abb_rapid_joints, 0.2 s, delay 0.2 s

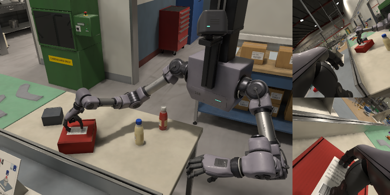R joints 32 38 76 18 -86 32, 550 -598 103, -10 10 -99, 72 -68 -15, 60, tips 15 9 124, 24 83 125, 5 84 125, -11 40 66, -27 37 59. L joints 38 32 107 92 -93 -26, 534 225 287, 8 -45 -89, -34 83 -44, 66, tips 15 -6 124, 24 -87 126, 5 -87 125, -14 -87 122, -36 -87 109. Torso joints 503. Base. Camera 1142 509 966, -65 -58 -49, -67 75 -1
T_ROB_R: MoveAbsJ [31.6,38.0,76.2,18.4,-86.3,32.3], vmax, fine, tool0;
T_ROB_R: g_MoveTo 59.5;
T_ROB_R: Set_thumb [15.1,9.2,124.4];
T_ROB_R: Set_index [23.8,83.4,125.4];
T_ROB_R: Set_middle [5.0,84.0,125.2];
T_ROB_R: Set_ring [-11.3,40.3,66.2];
T_ROB_R: Set_little [-27.0,37.5,59.3];
T_ROB_L: MoveAbsJ [37.9,32.3,107.1,92.0,-93.0,-26.3], vmax, fine, tool0;
T_ROB_L: g_MoveTo 66.1;
T_ROB_L: Set_thumb [15.0,-6.1,124.3];
T_ROB_L: Set_index [24.1,-87.0,125.8];
T_ROB_L: Set_middle [5.0,-87.3,125.2];
T_ROB_L: Set_ring [-14.4,-87.5,121.6];
T_ROB_L: Set_little [-36.5,-87.0,109.4];
Set_torso [503.0];
Set_base [0.0,0.0,0.0];

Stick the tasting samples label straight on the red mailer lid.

T_ROB_R: MoveAbsJ [32.3,38.0,75.4,18.4,-86.7,31.8], vmax, fine, tool0;
T_ROB_R: g_MoveTo 65.9;
T_ROB_R: Set_thumb [15.2,9.2,124.4];
T_ROB_R: Set_index [24.8,92.1,125.3];
T_ROB_R: Set_middle [5.0,87.1,125.7];
T_ROB_R: Set_ring [-11.4,40.5,65.7];
T_ROB_R: Set_little [-27.3,37.4,59.4];
T_ROB_L: MoveAbsJ [37.9,32.4,107.1,92.2,-93.0,-26.2], vmax, fine, tool0;
T_ROB_L: g_MoveTo 66.0;
T_ROB_L: Set_thumb [15.3,-7.0,124.4];
T_ROB_L: Set_index [23.9,-87.2,125.8];
T_ROB_L: Set_middle [5.0,-86.8,125.4];
T_ROB_L: Set_ring [-14.2,-86.9,121.6];
T_ROB_L: Set_little [-36.8,-87.8,109.4];
Set_base [0.0,-0.1,0.0];
